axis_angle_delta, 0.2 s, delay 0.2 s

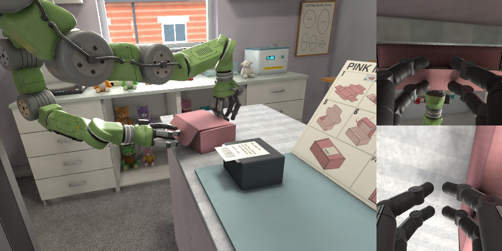R 659 31 917, 13 9 -99, -99 -6 -14, 10, tips 19 -14 147, 18 12 146, -18 11 145, -18 -14 147. L 440 28 892, 97 1 -24, -1 100 0, 26, tips 19 21 147, 18 -21 147, -18 -21 146, -18 20 146. Base. Camera 167 -678 1208, 39 85 -35, 90 -44 -5

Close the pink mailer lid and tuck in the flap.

right position: -0.1 0.0 -0.2; rotation: 0.32 0.48 0.82 0.1; gripper: 1.5; thumb: 0.0 0.0 0.0; index: 0.0 0.6 0.2; middle: 0.0 0.9 0.3; ring: 0.0 0.0 0.0
left position: 0.5 0.0 3.1; rotation: -0.01 1.00 0.02 9.0; gripper: 2.6; thumb: 0.0 0.0 0.1; index: 0.0 0.1 0.0; middle: 0.0 -0.1 0.2; ring: 0.0 0.1 0.0
base: 0.0 0.0 0.0
